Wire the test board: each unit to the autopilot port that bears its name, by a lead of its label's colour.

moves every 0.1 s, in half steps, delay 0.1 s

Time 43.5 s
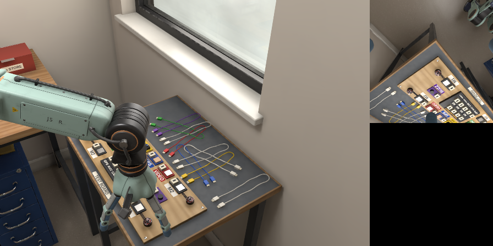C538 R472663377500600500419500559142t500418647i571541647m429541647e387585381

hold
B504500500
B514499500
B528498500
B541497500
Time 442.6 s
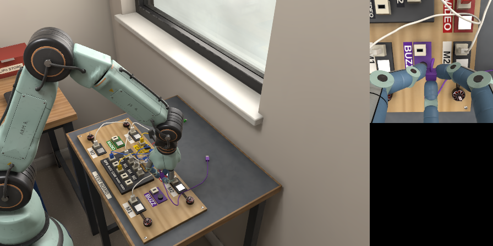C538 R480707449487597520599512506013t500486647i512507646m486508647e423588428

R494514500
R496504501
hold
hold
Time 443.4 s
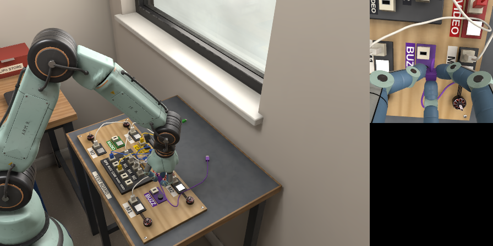C538 R478709449487598515597510521013t500486647i512507646m486508647e424589430

R496494508489446487500
R496494506488444485500
R496494506490444485500
R494494507492442486500
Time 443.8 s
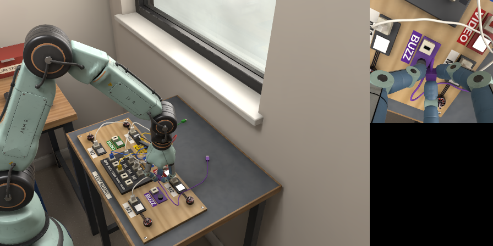C538 R478708450493600504584504554013t500486647i512507646m486508647e421588431

R496494506496442489500
R496494506499444492500
R496496506500444496500
R497494503500444500500
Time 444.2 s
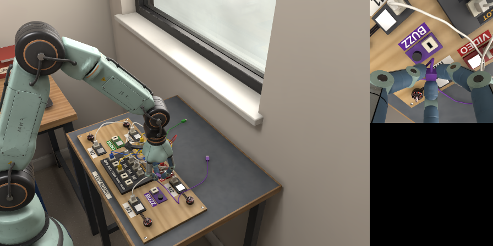C538 R477707451500600500553500585013t500486647i512507646m486508647e417586432

R495496504500444500500
R496496506500442500500i487491492
R496496506500442500500
R496498506500444500500
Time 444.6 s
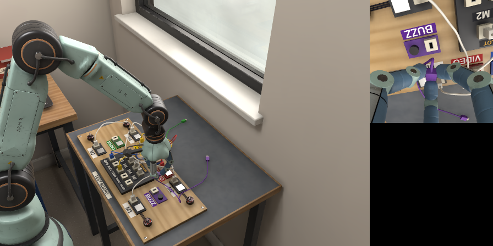C538 R476706452500600500511500599013t500486647i512507646m486508647e415585432

R494500507500444500500
R494500507500444500500
R494502507500444500500
R496504506500442500500
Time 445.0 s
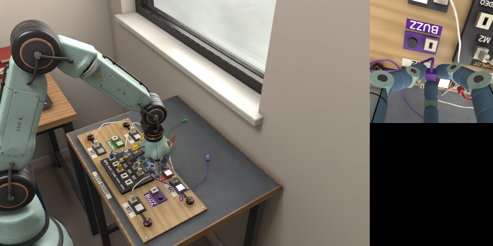C538 R475706454500600500468500595013t500486647i512507646m486507647e414585432

R495504504500442500500
R495504504500444500500
R495506504496444501500
R495508504490442502500
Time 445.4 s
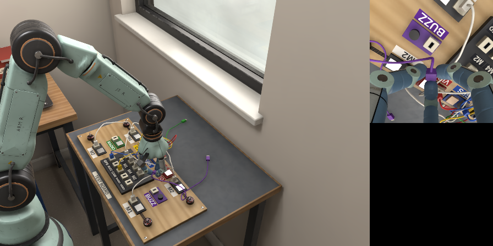C538 R474707455500600500431500573013t500486647i512507646m486507647e414585432

R496508506485442501500
R498506505485444499500
R497506503484444497500
R495506504483444496500
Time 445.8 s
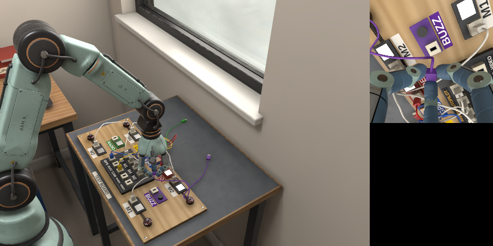C538 R473709455502599489407506536013t500486647i512507646m486507647e415586435

R495506504483450496500
R497506503487458494500
R498504501492470496500
R498502501495482498500
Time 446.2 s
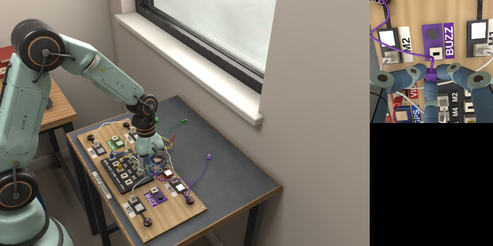C538 R473710456511597481401511500013t500486647i512507646m486507647e414586437

R500502500497492499500
R500500500
R500500500500500500500
hold
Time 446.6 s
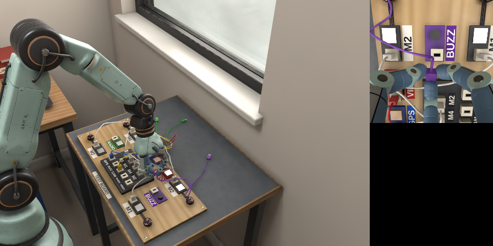C538 R472710456513597480401512494013t500486647i512507646m486507647e414586437

R501500497m514491492
R502506489497500497500t499510495i488491493m513491492
R504514477493500494500i489491493m513492493
R507528472491500493500m512492493
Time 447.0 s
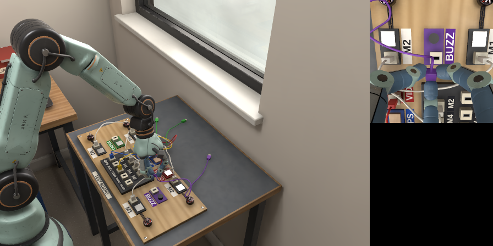C538 R473711454515596478401513493014t500486647i512507646m486507647e414586437

R508540469486500492500
R506542481488500492500i490492494
R502534493492498495500
R499524498
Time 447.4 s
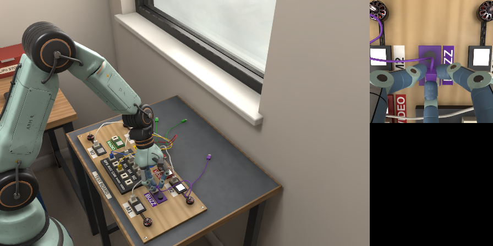C538 R474719449520593471402518492014t500486647i512507646m486507647e418589440

R499516498497500499500
hold
Rt499509496m510493495
R500504500
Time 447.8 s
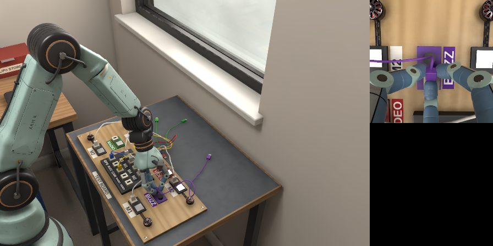C538 R474721449521593469402519491013t500485647i512507646m487507646e420591443

hold
hold
R498502501
R497502503t500508496i490493494m508495496
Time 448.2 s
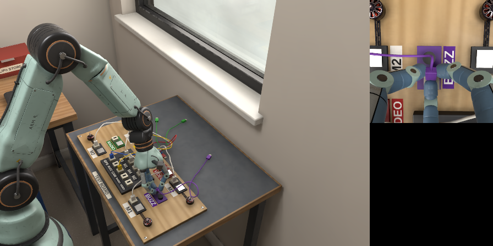C538 R474721449521593469402519491013t500485647i512507646m487506646e420591443

R496502506i491494495m506496497
R495502508t500507497m505497497
R494502507504500505500i492495496
R498498505511498511500i493494496m504498498
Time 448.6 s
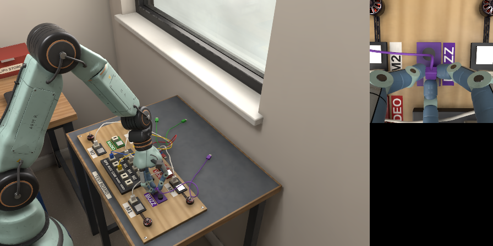C538 R473722450520593469402519491012t500485647i512507646m489505646e420591443

R500498504511498513500m501500500
R500498504511498513500t500506497i494494496m503500499
R500498504511498513500
R500498504511498513500
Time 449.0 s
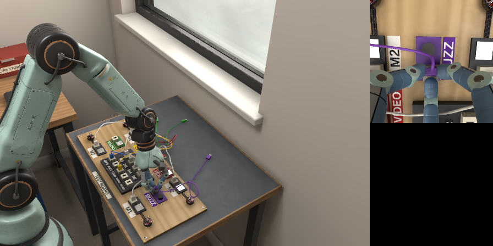C538 R473721451512597477401510491010t500485647i512507646m492504644e420590441

R500498504511498513500i495494497
R500498504511498513500
R501498502507500508500t500504499i497495498m498501501
hold
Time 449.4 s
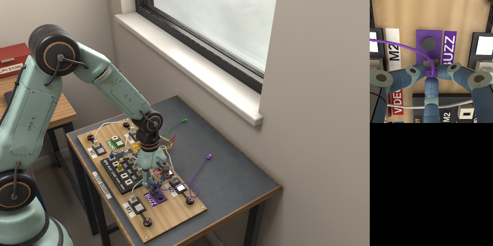C538 R472721452503599485401502490009t500485647i512508646m493504644e422590439

hold
Rt500505498
hold
R496502501503500497500
R494502502506502493500
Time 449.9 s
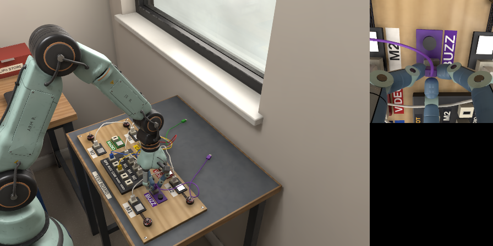C538 R472720452503599485400501490010t500485647i512508646m492505644e422590439

R496502501505502492500
hold
R498502501501500497500
hold
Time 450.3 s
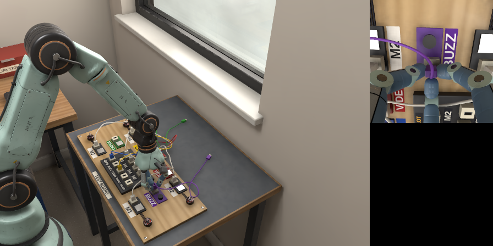C538 R472721452508599488401507491010t500485647i512508646m492505644e420589438

Rt500506497i495495497m501499499
Rt500507497
Rt500509496i492493496m504498498
R500502500502498499500t500512494i487490492m509495495
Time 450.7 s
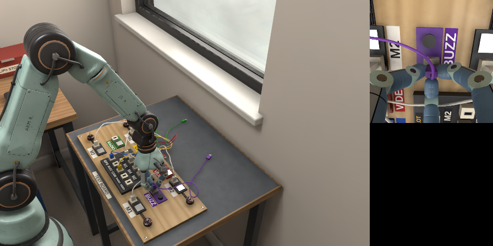C538 R472721452508599489401507491010t500485647i512508646m492505644e420589438

R498502501501496497500t500515492i484487489m511494493
R499504498501494497500
R499506498501492502500m506496496
R502508499493490511500i485486489
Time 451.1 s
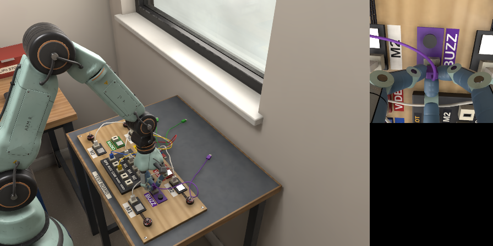C538 R472721452510599490401509488004t500487646i511509646m497502641e419589437

R505508502486492520500
R503508503489494517500
R500508500498496505500
R497508497507496491500
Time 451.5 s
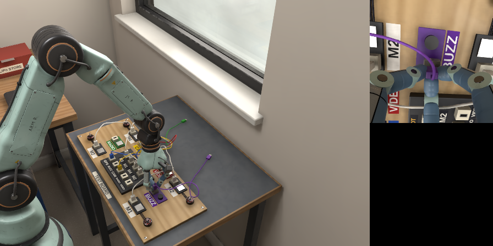C538 R472722452501599484402498482004t500487646i510509645m497502641e423591440

R494510496516496479500i486485490m506497497
R493510494518496474500
R494508496516498475500
R497508497511498483500
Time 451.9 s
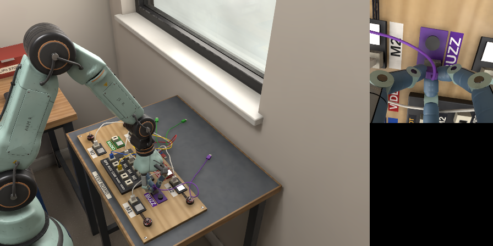C538 R472722452514599493403512480004t500487646i510509645m497501641e419588437

R499508498503500497500i488484490m506498496
R503508501493500511500
R505510502487500522500
R505510502487500522500
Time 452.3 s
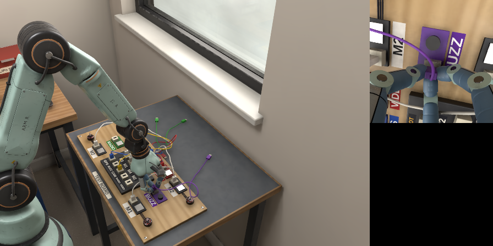C538 R471723452518598495404517479004t500486646i510508645m497501641e418588436

R503510501492500514500
R499510498503500497500i489483490m506499497
R499512496511500483500
hold
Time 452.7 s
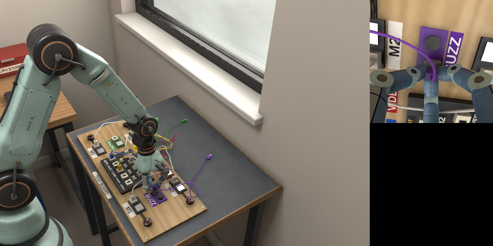C538 R472723452510599490403508479004t500487646i510508645m497501641e420589438

R499510498501500502500
Rt500514493i485489491m507497496
hold
hold
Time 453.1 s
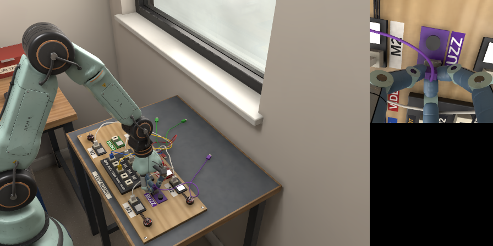C538 R472723452514599493403512479004t500486646i509509645m497501641e419588437

R499508498t500512494i487489492m505498497
R501504497t500506497i495493497m499502501
R501502497t500499500i503498501m491506505
R499500498t500497501i506499502m489507506
R500498500t500497501i506499502m490506505
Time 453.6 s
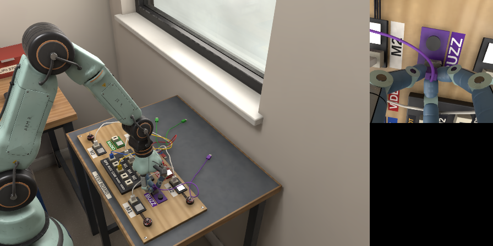C538 R472723452514599493403512479007t500485646i510509645m494503642e419588437

R500494500t500498500i505499501m495503502
R500482500i503499501
R500472500
R498462501t500501500i499500500
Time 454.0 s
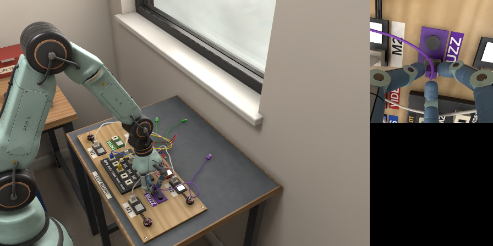C538 R472721452514599493403512479019t500482647i516508647m485508647e418588436

R498454505
R499444520501504502500
R499438537501512504500
R497446567505530509500
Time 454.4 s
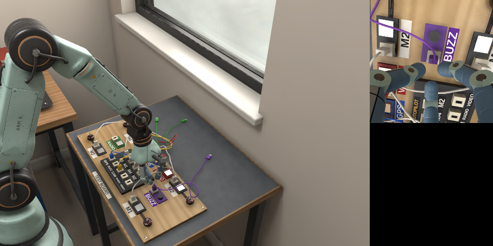C538 R471711454513599493403512480018t500483647i515508647m485509647e411584433

R497460593509548512500
R498476608511556513500
R498488610513556512500
R497496610510556509500
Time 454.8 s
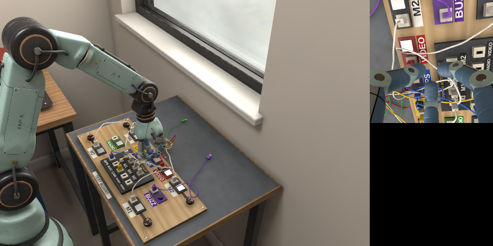C538 R470701472504600496401505513018t500483647i515508647m485509647e411585436

R495502611506558504500
R495506613503558501500
R495510613502558499500
R495514611502556499500
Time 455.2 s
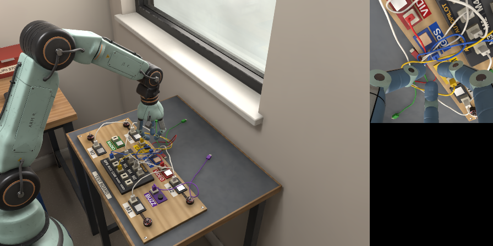C538 R469701497500600499416500554018t500483647i515508647m485509647e417591447

R494518609502556499500
R497524595502550499500
R498528580502540499500
R498526552502524499500
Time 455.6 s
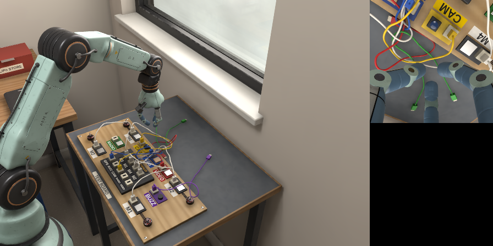C538 R468705520500600499444501583018t500483647i515508647m485509647e421601460

R499522526
R499514509
hold
hold
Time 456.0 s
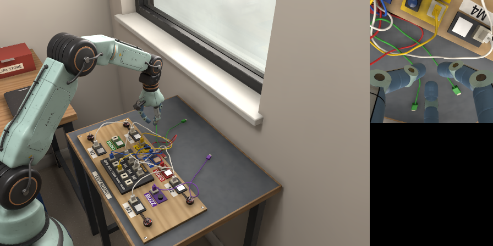C538 R467709528500600500453500588018t500483647i515508647m485509647e422606465

hold
R499510498500496500500
R499524498500494500500
R502544499500490500500
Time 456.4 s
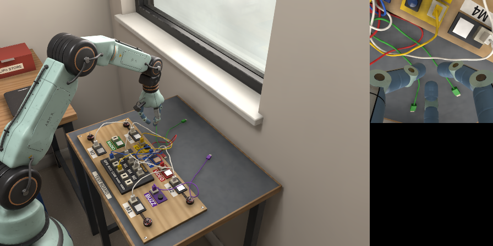C538 R467711528500600500451500587018t500483647i515508647m485509647e422606466

R502556499500488500500
R500552500500492500500
R500542500500496500500
R500528500
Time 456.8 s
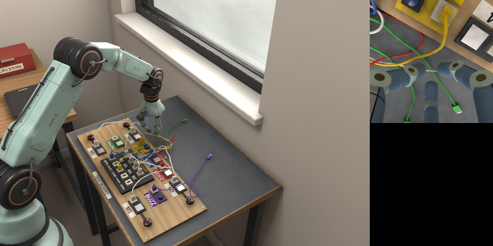C538 R467723528500600500446500584018t500483647i515508647m485509647e425612469

R499518498
R500508500
hold
hold
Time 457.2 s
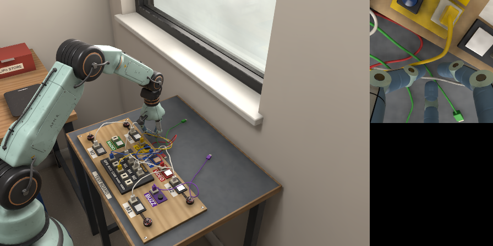C538 R467725528500600500445500584018t500483647i515508647m485509647e426613470

hold
Rt500505500i495497500m505497500
hold
Rt500505500i494497500m505497500
Rt500505500i494497499m505497500
Rt500505500i494497499m505497500
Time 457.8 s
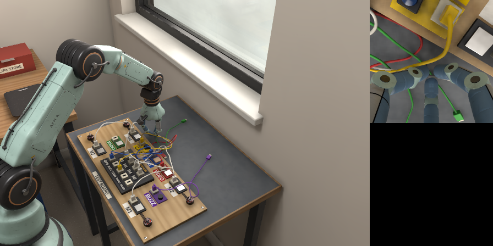C538 R467725528500600500445500584007t500489647i510506647m490506647e426613470

Rt500505500i495497500m505497500
Rt500505500i495497500m506497499
Rt500506500i494497499m507497499
Rt500507499i493496498m508496498
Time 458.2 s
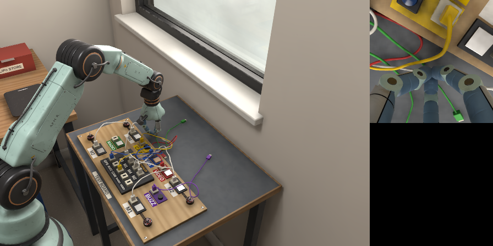C538 R467725528500600500445500584000t500493648i507504649m493504648e426613470

Rt500505497i492496496m508496496
Rt500510495i486492492m514492492
Rt500514492i480488487m519489487
Rt500515492m519489487
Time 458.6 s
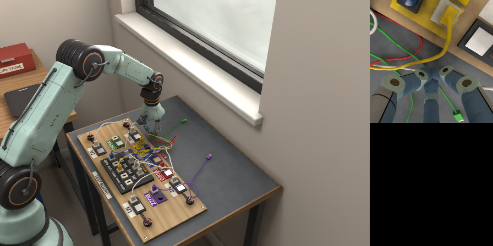C538 R467725528500600500445500584000t500495648i506504649m494504649e426613470

hold
hold
R499494498
R499486498
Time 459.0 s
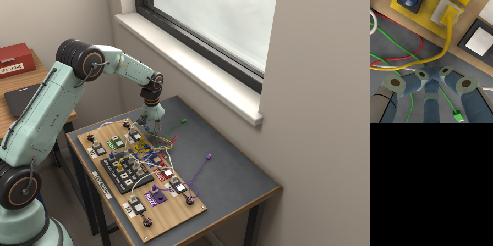C538 R467725528500600500445500584000t500495648i505504649m494504649e426613470

R500474496
R500464494
R498460490
R498458490
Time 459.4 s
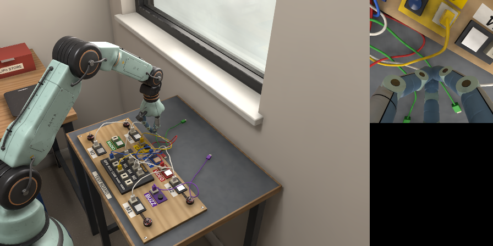C538 R467719526500600500445500584000t500495648i505504649m494504649e424610468

R498458490
R498458490
R498462490
R498468490
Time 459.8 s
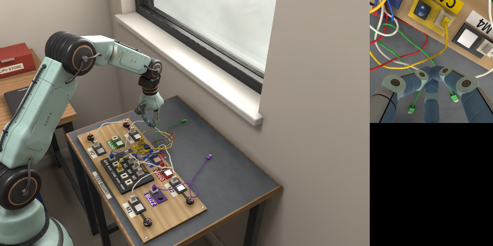C538 R467710524500600500445500584000t500495648i505504649m494504649e422605464

R498478494
R499488496
R499494498
hold
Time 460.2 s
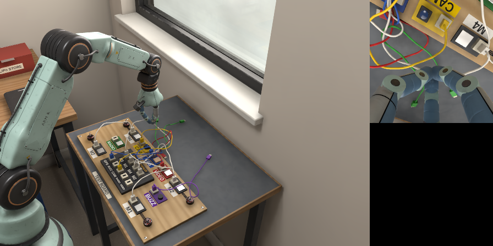C538 R466705523500600500445500584000t500495648i505504649m494504649e421602461

hold
hold
hold
hold
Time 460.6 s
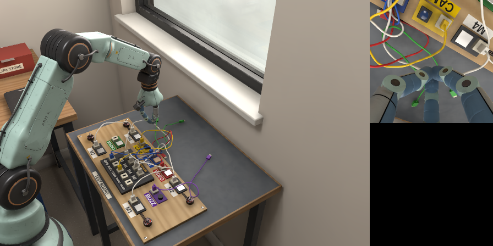C538 R466705523500600500445500584000t500495648i505504649m494504649e421602461

hold
hold
hold
hold
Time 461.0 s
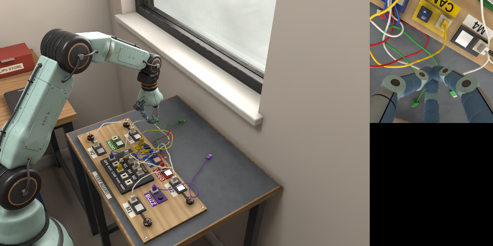C538 R466705523500600500445500584000t500495648i505504649m494504649e421602461

hold
hold
hold
hold
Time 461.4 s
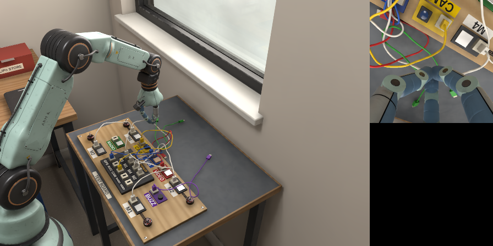C538 R466705523500600500445500584000t500495648i505504649m494504649e421602461

hold
hold
hold
hold
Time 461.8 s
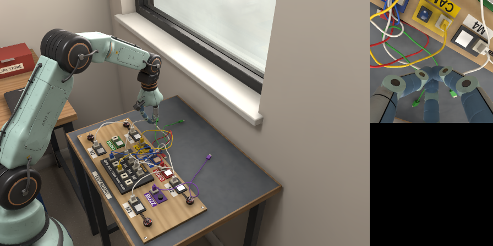C538 R466705523500600500445500584000t500495648i505504649m494504649e421602461

hold
hold
hold
hold
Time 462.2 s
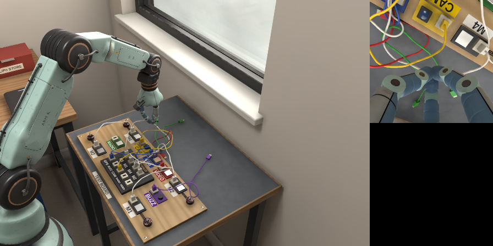C538 R466705523500600500445500584000t500495648i505504649m494504649e421602461

hold
hold
hold
hold
